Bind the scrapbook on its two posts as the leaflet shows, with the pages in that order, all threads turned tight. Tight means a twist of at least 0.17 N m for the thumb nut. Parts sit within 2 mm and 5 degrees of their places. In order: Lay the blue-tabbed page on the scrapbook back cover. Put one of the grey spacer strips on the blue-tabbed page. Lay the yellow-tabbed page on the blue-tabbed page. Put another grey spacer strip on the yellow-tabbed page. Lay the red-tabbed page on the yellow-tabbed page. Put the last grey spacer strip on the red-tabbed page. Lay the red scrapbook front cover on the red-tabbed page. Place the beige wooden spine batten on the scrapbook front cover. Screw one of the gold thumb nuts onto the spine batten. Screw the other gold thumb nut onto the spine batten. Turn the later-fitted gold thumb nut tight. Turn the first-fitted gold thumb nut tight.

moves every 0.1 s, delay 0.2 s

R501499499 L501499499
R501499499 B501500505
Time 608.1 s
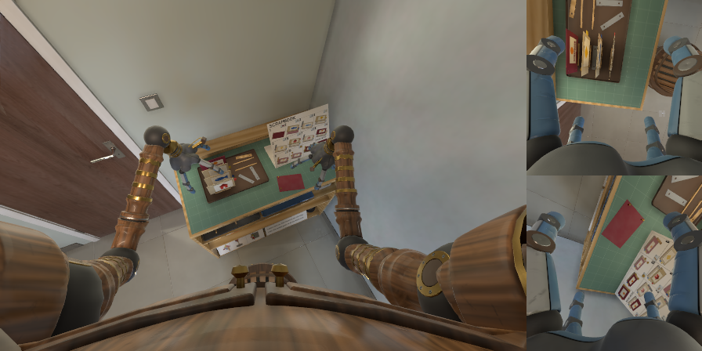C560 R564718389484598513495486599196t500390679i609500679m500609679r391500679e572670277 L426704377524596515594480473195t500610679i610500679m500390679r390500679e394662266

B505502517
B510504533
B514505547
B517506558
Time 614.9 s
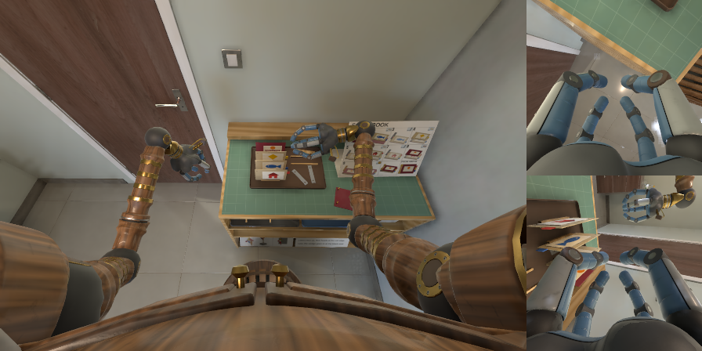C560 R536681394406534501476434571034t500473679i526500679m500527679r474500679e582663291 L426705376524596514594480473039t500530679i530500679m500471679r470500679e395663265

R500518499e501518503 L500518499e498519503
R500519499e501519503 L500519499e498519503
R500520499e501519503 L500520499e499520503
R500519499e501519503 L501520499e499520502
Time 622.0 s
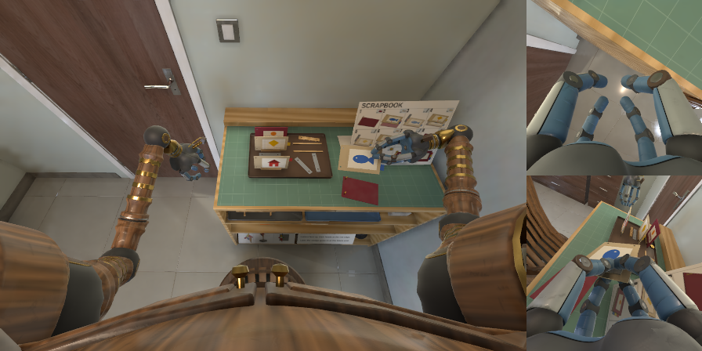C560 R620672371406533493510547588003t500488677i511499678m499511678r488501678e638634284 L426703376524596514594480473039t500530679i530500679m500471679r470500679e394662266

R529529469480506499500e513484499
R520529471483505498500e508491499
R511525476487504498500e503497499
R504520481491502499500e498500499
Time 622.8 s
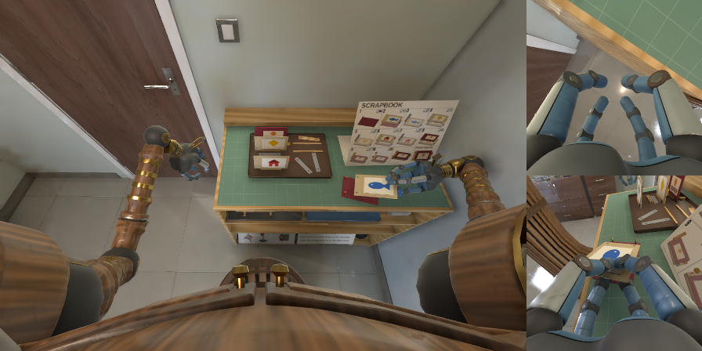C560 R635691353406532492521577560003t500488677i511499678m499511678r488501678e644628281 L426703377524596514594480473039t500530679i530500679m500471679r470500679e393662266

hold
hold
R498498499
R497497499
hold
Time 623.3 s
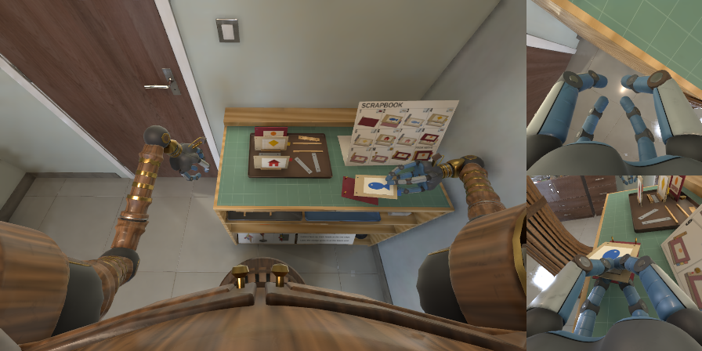C560 R635691353406532492521577560003t500488677i511499678m499511678r488501678e644628281 L426703377524596514594480473039t500530679i530500679m500471679r470500679e393662266

hold
R498499499t499523484i468508477m505467475r532492477
R489500501e500500499
R479500503501499500500e500502495
R475501504e498505494
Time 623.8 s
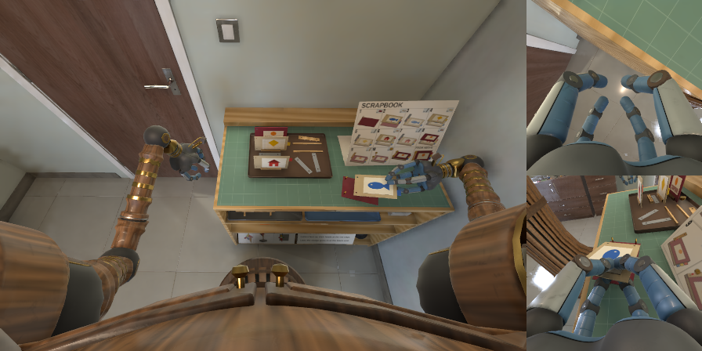C560 R634691353406532492521577560003t500488677i511499678m499511678r488501678e644629279 L426703377524596514594480473039t500530679i530500679m500471679r470500679e393662266

R476501504e497508496
R485501502500500501500
R495501500
R499503499
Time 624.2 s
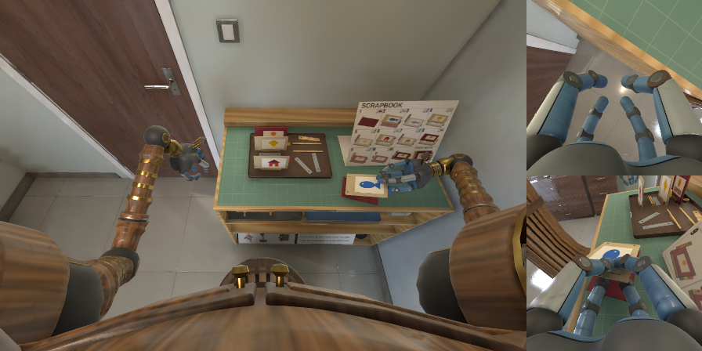C560 R624692355406532491520577561003t500488677i511499678m499511678r488501678e643631276 L426703377524596514594480474039t500530679i530500679m500471679r470500679e394662266

R499504499
R499504499t499523484i468509477m506467475r532491477
R499503499
R499504499
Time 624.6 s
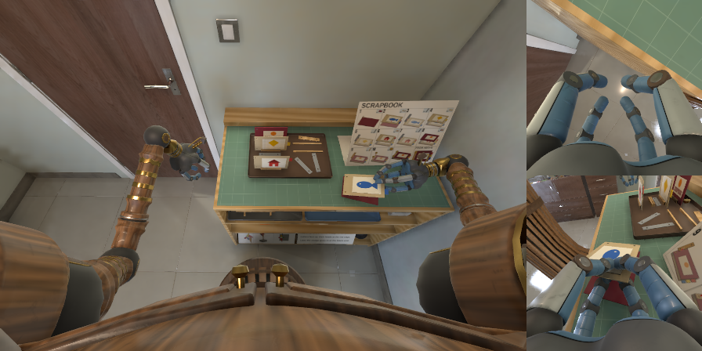C560 R624693356406531491520577561003t500488677i511499678m499511678r488501678e642632278 L426703377524596514594480473039t500530679i530500679m500471679r470500679e393662266

R499505499
R499505499500500499500
R499505499
R499505499
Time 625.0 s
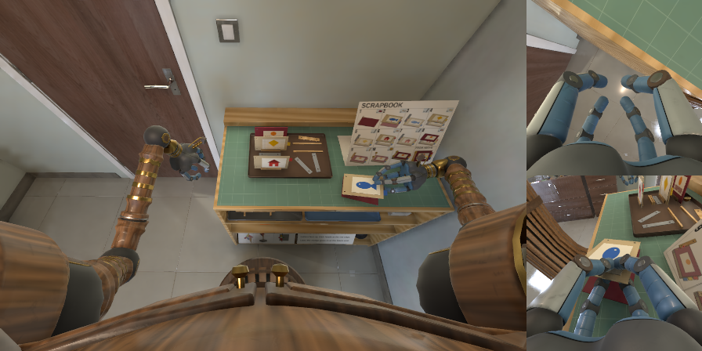C560 R624696356405531491520577561003t500489677i511499678m499511678r488501678e642632279 L426703377524596514594480473039t500530679i530500679m500471679r470500679e394662266

R498505499t499523484i468510476m506467474r532490476
hold
hold
hold
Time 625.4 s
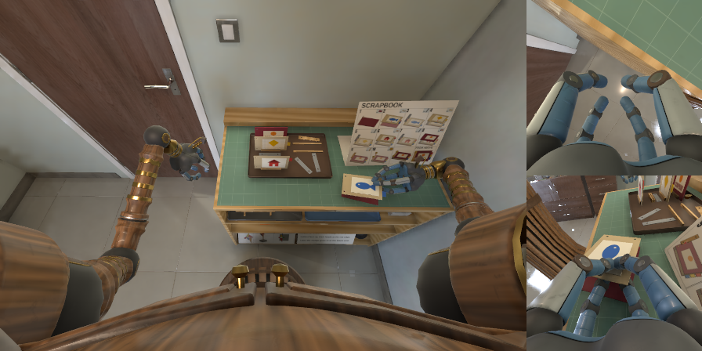C560 R624698356405531491520577561003t500489677i511498678m499511678r488501678e641632281 L426703377524596514594480473039t500530679i530500679m500471679r470500679e394662266

R499496499
R499492499t499523484i468512476
R500490499
R500490499
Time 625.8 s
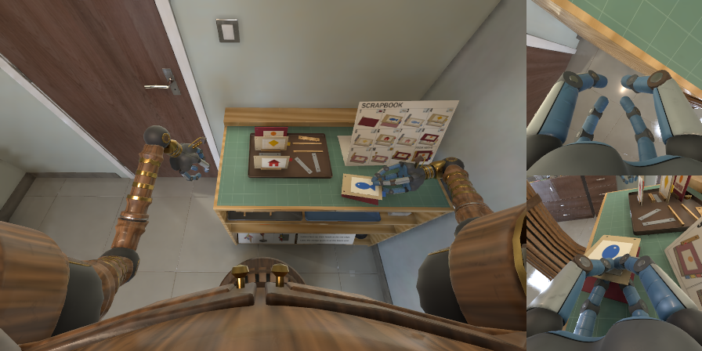C560 R624697356405531491520577561003t500489677i511499678m499511678r488501678e641632279 L426703377524596514594480473039t500530679i530500679m500471679r470500679e394662266

R499490499
R499490499
R500489499
R501490498
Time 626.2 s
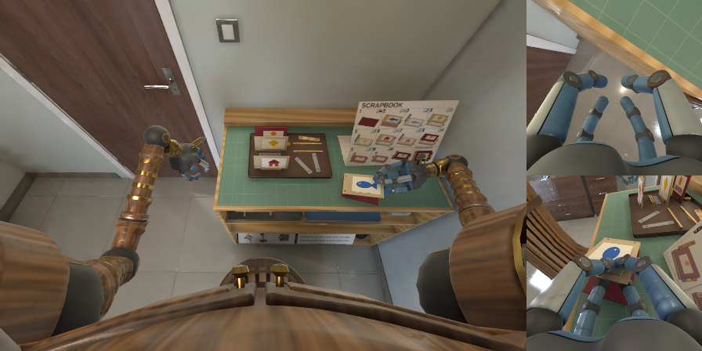C560 R624693356406532491520577561003t500489677i511499678m499511678r488501678e642632277 L426703377524596514594480473039t500530679i530500679m500471679r470500679e393662266

R509493496
R517496494
R521498493e506487514
R521499493
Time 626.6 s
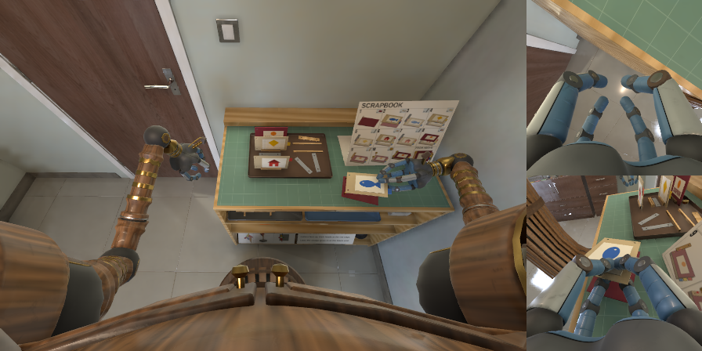C560 R628690354406532491520577561003t500489677i511499678m499511678r488501678e644630277 L426703377524596514594480473039t500530679i530500679m500471679r470500679e394662266

R513498495
Rt499523484m507466474r532489476
hold
Rt499523484i469512477
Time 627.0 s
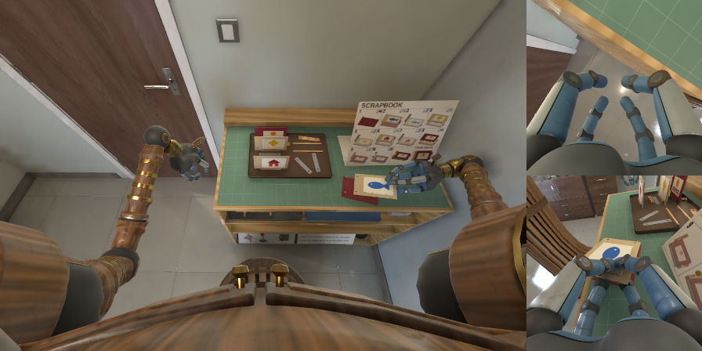C560 R634690353406532491520577561003t500489677i511499678m499511678r488501678e645627280 L426703377524596514594480473039t500530679i530500679m500471679r470500679e393662266

R497499499t499523484
R489500502501499498500t499523484
R480501504501499495500t499523484
R476500505501499494500t499523484
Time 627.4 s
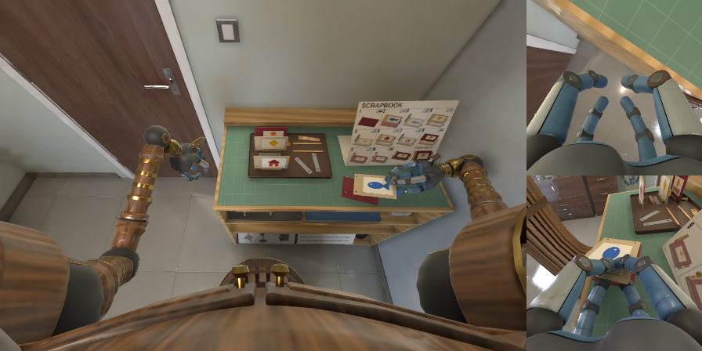C560 R632691353406533491521576562003t500489677i511499678m499511678r488501678e645628279 L426703377524596514594480473039t500530679i530500679m500471679r470500679e393662266

R478499504502499495500t499523484
R486501502t499523484r532488476
R495502500t499523484m508466474
R499503500t499523484
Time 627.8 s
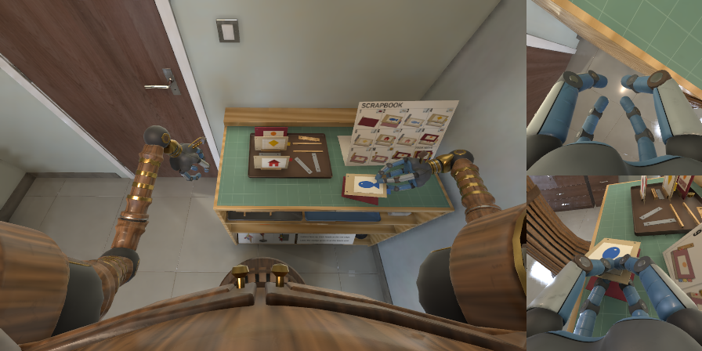C560 R624692355409540490525573563003t500489677i511499678m499511678r488501678e645631273 L426703377524596514594480473039t500530679i530500679m500471679r470500679e394662266

R499503499t499523484
R499504499t499523484
R499504499500500499500t499523484
R499504499t499523484m508466473
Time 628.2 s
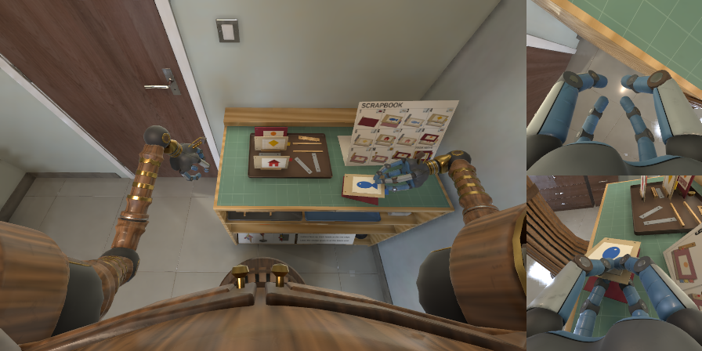C560 R624694356409540490525573563003t500489677i511499678m499511678r488501678e644632274 L426703377524596514594480473039t500530679i530500679m500471679r470500679e393662266

R499505499t499523484
R499506499t499523484i469513476
R498506499t499523484e501498504
R498506499t498522484r533488475
